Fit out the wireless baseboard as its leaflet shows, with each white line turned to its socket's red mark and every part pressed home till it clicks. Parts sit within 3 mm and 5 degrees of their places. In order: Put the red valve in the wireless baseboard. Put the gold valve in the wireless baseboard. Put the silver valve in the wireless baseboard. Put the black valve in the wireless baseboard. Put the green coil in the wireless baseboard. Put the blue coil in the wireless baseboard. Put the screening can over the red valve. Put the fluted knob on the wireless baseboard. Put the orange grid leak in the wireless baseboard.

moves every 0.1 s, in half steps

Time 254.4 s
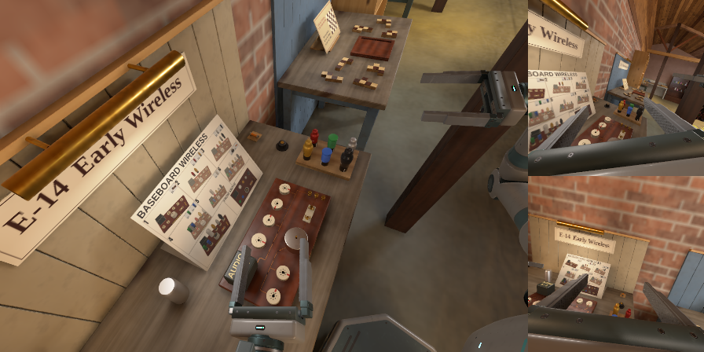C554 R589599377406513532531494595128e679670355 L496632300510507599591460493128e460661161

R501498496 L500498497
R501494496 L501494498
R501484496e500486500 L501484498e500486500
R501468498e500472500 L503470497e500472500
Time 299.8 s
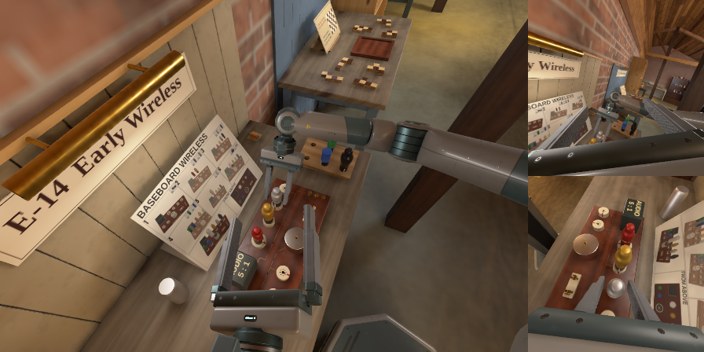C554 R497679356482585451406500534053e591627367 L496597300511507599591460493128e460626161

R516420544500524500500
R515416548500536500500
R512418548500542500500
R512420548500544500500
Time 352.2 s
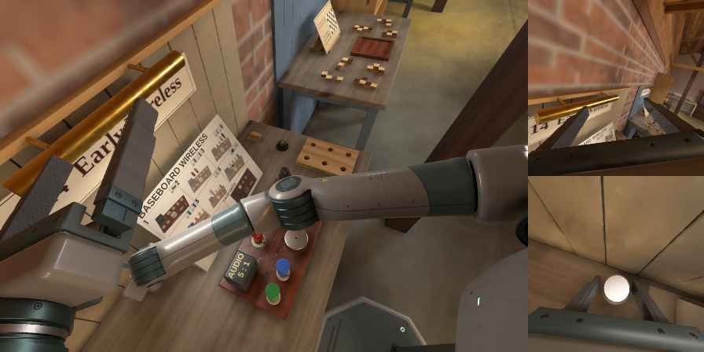C554 R394686298447584514525500597073e510620319 L450547300487507599590460514128e453586162

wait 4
R506496501500500500460
R506496501500500500460
R506496501500500500460
R503498500500500500490
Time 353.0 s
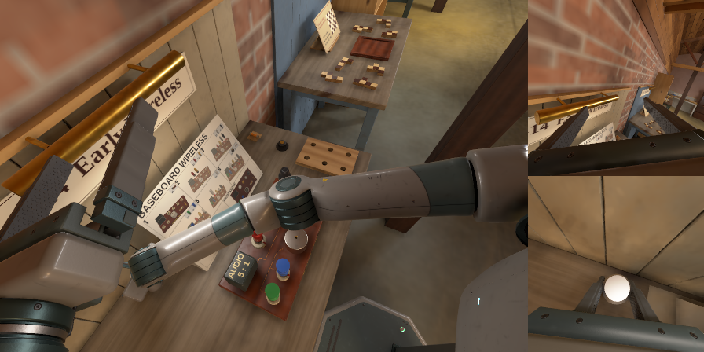C554 R395686298448584514525500597052e510620319 L450547300487507599590460514128e453586162

R503490500498500501490
R503476500498498501490
R508454501500496500500
R514432502500490500500
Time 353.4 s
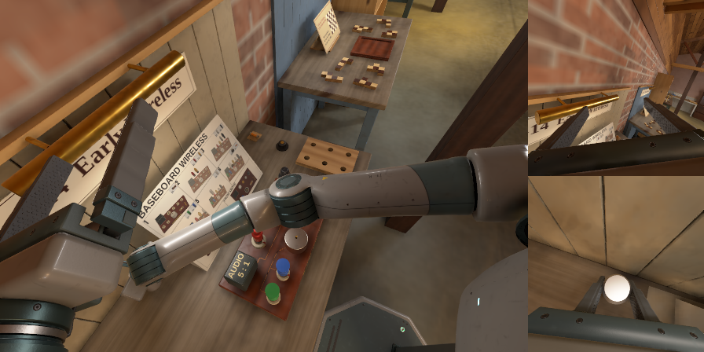C554 R395683298447584513524500597052e510619321 L450547300487507599590460514128e453586162

R531416501500484500500
R560408502500478500500
R586416504500474500500
R610430506499472498500
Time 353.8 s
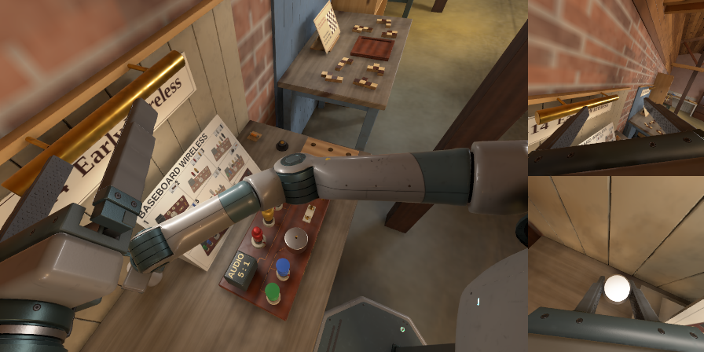C554 R400671298446583509515500599052e513617336 L450547300487507599590460514128e453586162

R625450507499472498500
R632466507499472498500
R635478507500472497500
R635482507500472497500
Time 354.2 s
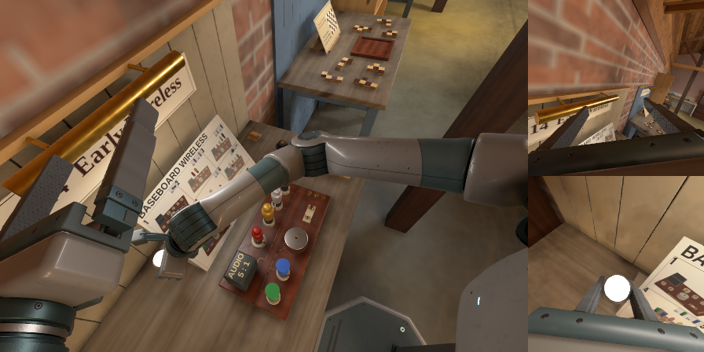C554 R424662299445583498497500600052e525620355 L450547300487507599590460514128e453586162

R635480512500472497500
R635474517499472498500
R631468525499470498500
R625460535498470497500
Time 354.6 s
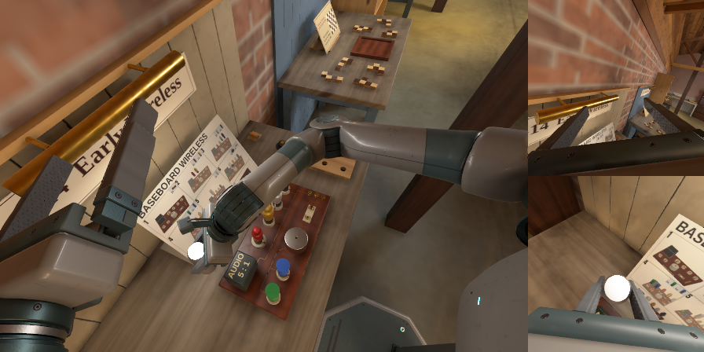C554 R446657301445583489480499598052e538620371 L450547300487507599590460514128e453586162

R615448545499472496500
R604438553500472497500
R595432563500472497500
R586434572499472498500
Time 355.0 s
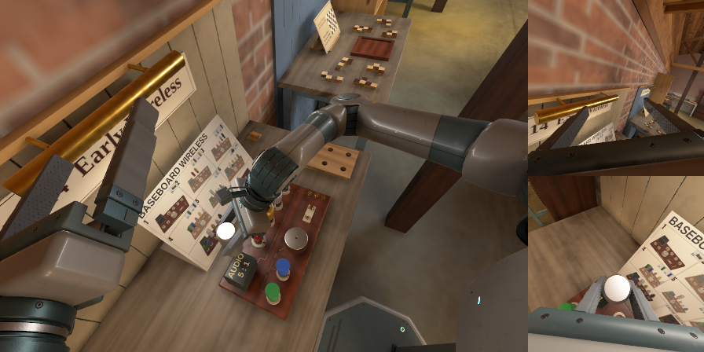C554 R465648310449584481464499593052e552614385 L450547300487507599590460514128e453586162

R578456574499472498500
R566496565499474498500
R550532548500478500500
R529550528500482500500
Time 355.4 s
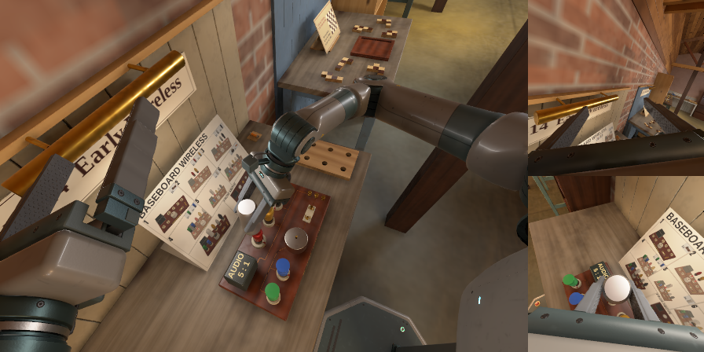C554 R477645321453584473450500586052e569610395 L451547301487507599590460514128e453586162

R514544512500488500500
hold
hold
R502500499
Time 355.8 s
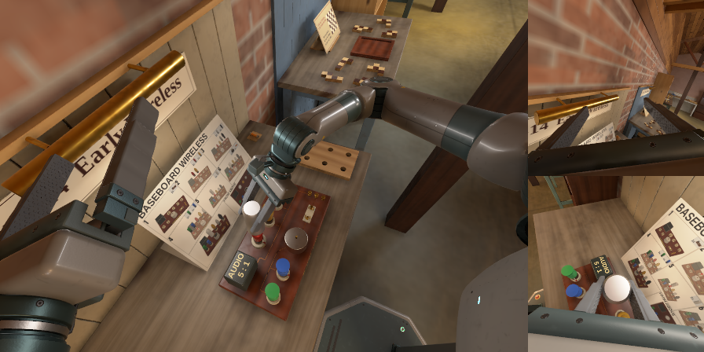C554 R478651323454584470445500584052e573613396 L450547301487507599590460514128e453586162

hold
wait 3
R500498497
hold
hold
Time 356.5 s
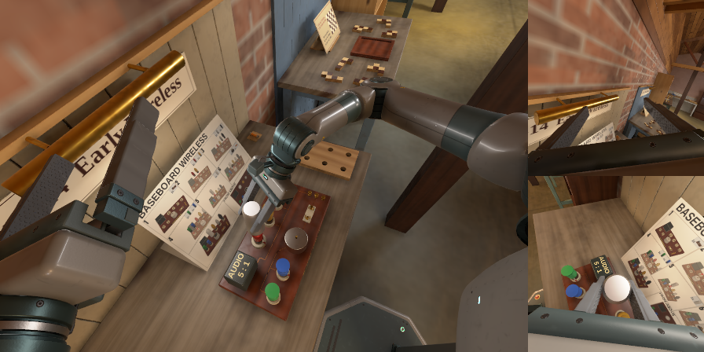C554 R478651323454584470445500584052e573613396 L451547301487507599590460514128e453586162

hold
R500516500500502500500
R500534500502506499500e499512496
R499552498502510499500
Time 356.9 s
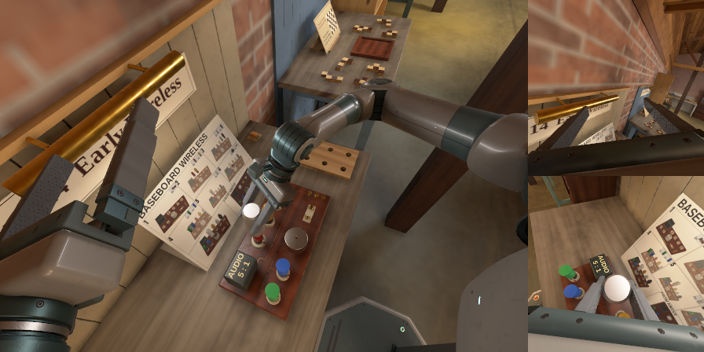C554 R478654323454584471447500585052e573614395 L451547301487507599590460514128e453586162

R499560498503512498500
R499566498503512498500
R499566498503510498500
R499562498502510499500
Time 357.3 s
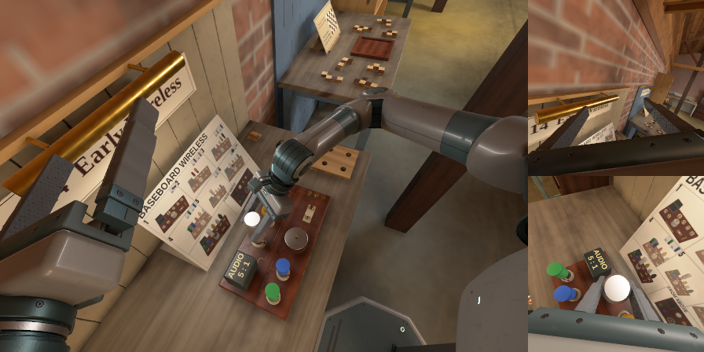C554 R477666323454585476453500588052e573619393 L450547301487507599590460515128e453586162

R499554498502510499500
R499544498502512496500
R497536500504514495500
R499528498
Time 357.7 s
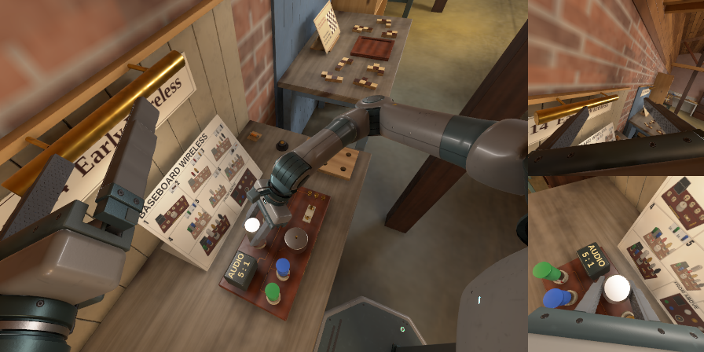C554 R476674323454587480459500591052e572624391 L451547301487507599590460515128e453586162

R500520497503504498500
R504512499502488499500
R507506499500474500500
R509502498497464500500
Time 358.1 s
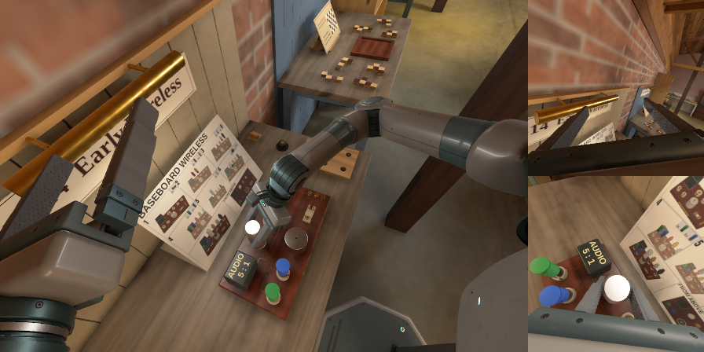C554 R477676322457587477452499588052e572625390 L451547300487507599590460514128e453586162

R510500497497462500500
R510502497496462501500
R510502497495464504500
R507500499493476508500
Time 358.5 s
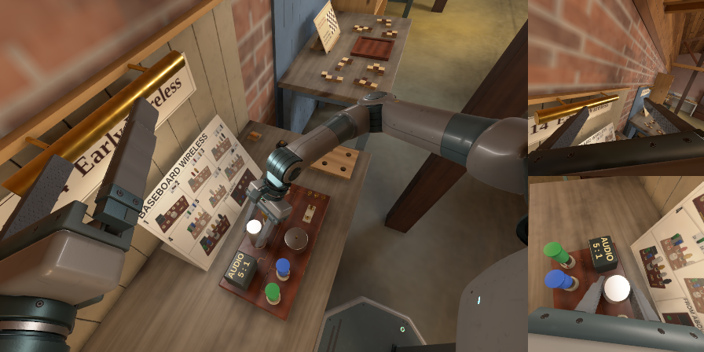C554 R478677322462586466434501575052e574622392 L450547301487507599590460515128e453586162

R507498499495488509500
R504500499e512498506
R502502499498500504500
R499500498498500501500
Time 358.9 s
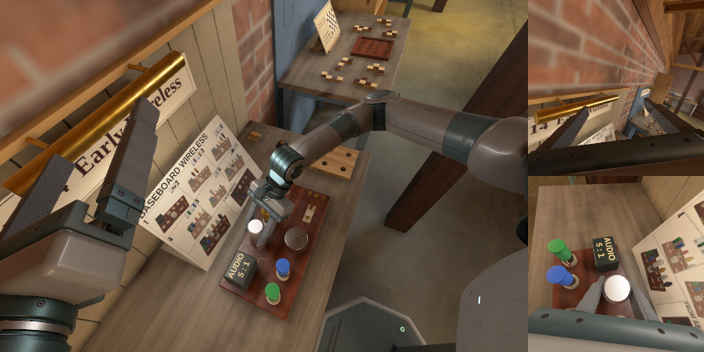C554 R478677322460584463432500573052e577622393 L451547301487507599590460514128e453586162

hold
R502498499
hold
hold
R502510499
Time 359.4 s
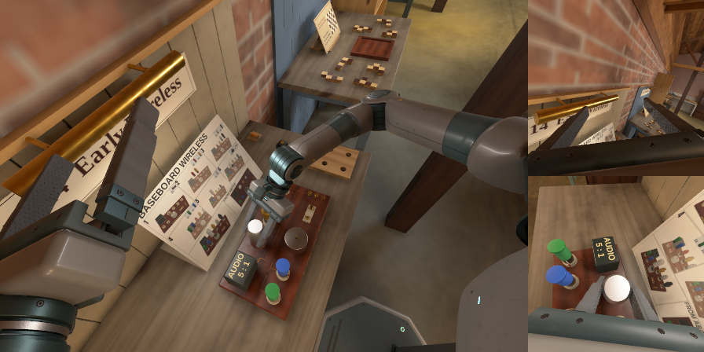C554 R478677322460584463432500573052e577622394 L451547301487507599590460514128e453586162

R502522499
R502530499
R502528499
R502526499
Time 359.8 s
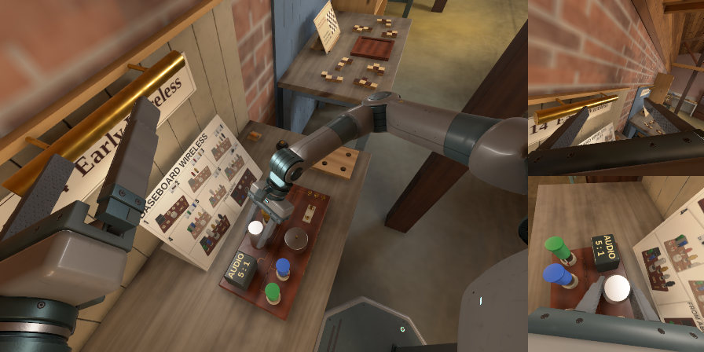C554 R478680322460584463431500573052e577623393 L451546300487507599590460514128e453586162

R502524499
R502514499
R502504499
R502496499
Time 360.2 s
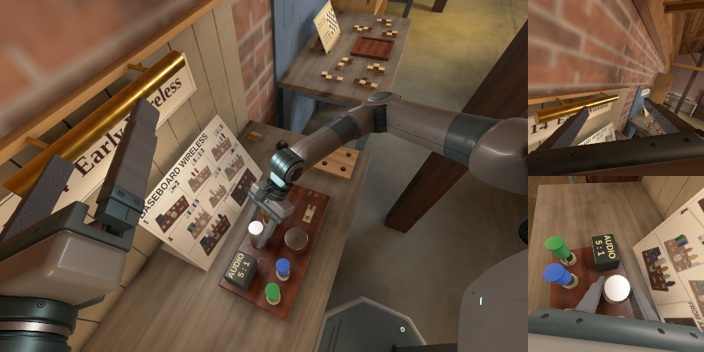C554 R478680322460584462431500573052e577623393 L450547301487507599590460514128e453586162

R502492499
R502490499
hold
hold
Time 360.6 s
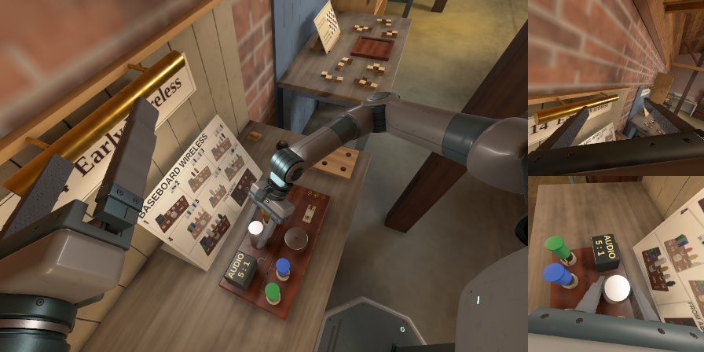C554 R478680322460584462431500573052e577623393 L450547301487507599590460515128e453586162

R502490499502500499516
hold
hold
hold
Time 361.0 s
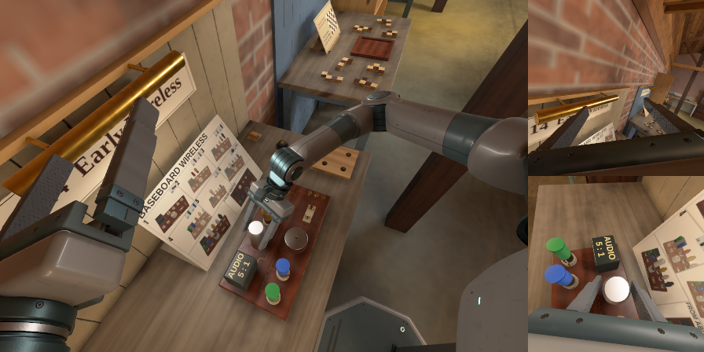C554 R478679322460584463431500573068e577623393 L451546300487507599590460514128e453586162

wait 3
R502498499
hold
hold
R512478509
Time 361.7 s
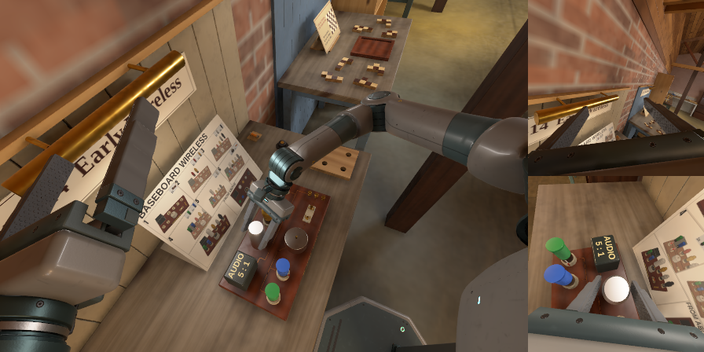C554 R478679322460584463431500573068e577623393 L451547301487507599590460514128e453586162

R522456518
R534428531500506500500
R542412541500512500500
R544404557500518500500
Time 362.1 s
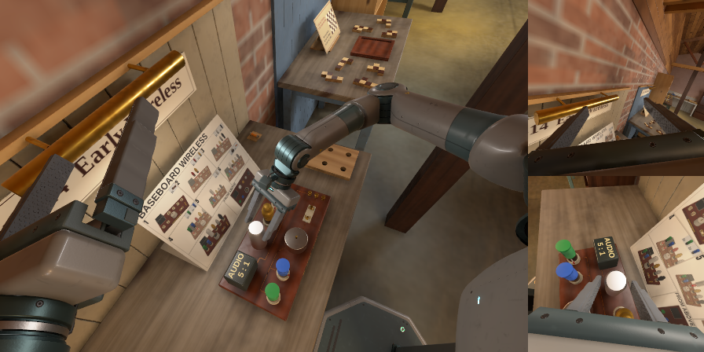C554 R483669327459584464434500575068e582617397 L451547301487507599590460514128e453586162

R542406574502522499500
R535418591500524497500
R528430605500524497485e565440528
R520442614500524497500
